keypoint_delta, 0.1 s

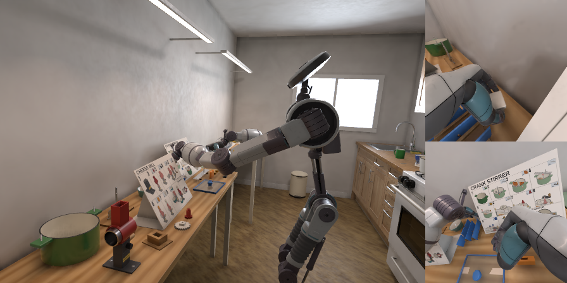R -10 428 1840, -22 61 -76, -89 18 41, 0, tips 30 54 100, 26 59 153, 8 54 93. L -347 536 1680, -32 91 28, 65 0 76, 52, tips 21 -21 153, 30 -93 155, 6 -93 155. Base. Camera 1453, 1 17 99, 100 -4 0

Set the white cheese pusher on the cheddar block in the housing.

R500500500t500501500i500501500m500500500 L496511503494501494505500506t500496500i500505500m500505500 B500500500
